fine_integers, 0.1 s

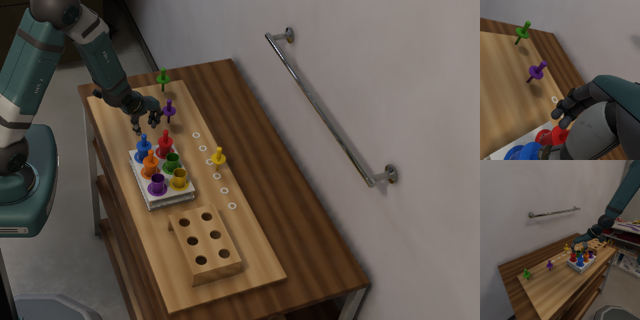R 364 329 967, 0 0 -100, 70 71 0, 35, tips 15 21 124, 23 73 125, 6 70 125. Base. Camera 388 -1052 2302, 13 68 -72, 99 -8 10
36355,32936,96664,11894,29053,69,3537,1485,2135,12446,2339,7343,12487,607,7000,12515,0,0,0

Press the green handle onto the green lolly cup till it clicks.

37073,37639,97986,11140,29361,59,3022,1475,2386,12439,2364,7013,12538,606,6955,12514,-14,0,1
